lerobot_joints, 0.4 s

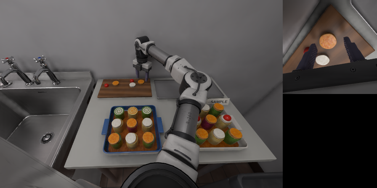R joints 11 98 -88 69 -83 96 -109, 812 254 57, -1 -1 -100, -21 -98 1, 61. Torso joints 595. Base. Head 22 45. Camera 246 30 509, 66 26 -71, 37 -93 0
{"j1.pos": 10.8, "j2.pos": 97.8, "j3.pos": -87.7, "j4.pos": 68.8, "j5.pos": -83.1, "j6.pos": 95.5, "j7.pos": -109.5, "grip.pos": 55, "t1.pos": 594.9, "forward.pos": 0.0, "left.pos": 0.0, "turn_left.pos": 0.0, "pan.pos": 22.0, "tilt.pos": 45.0}

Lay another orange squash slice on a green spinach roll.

{"j1.pos": 10.9, "j2.pos": 97.5, "j3.pos": -87.8, "j4.pos": 69.2, "j5.pos": -83.6, "j6.pos": 94.8, "j7.pos": -109.3, "grip.pos": 55, "t1.pos": 594.9, "forward.pos": 0.0, "left.pos": 0.0, "turn_left.pos": 0.0, "pan.pos": 22.0, "tilt.pos": 45.0}
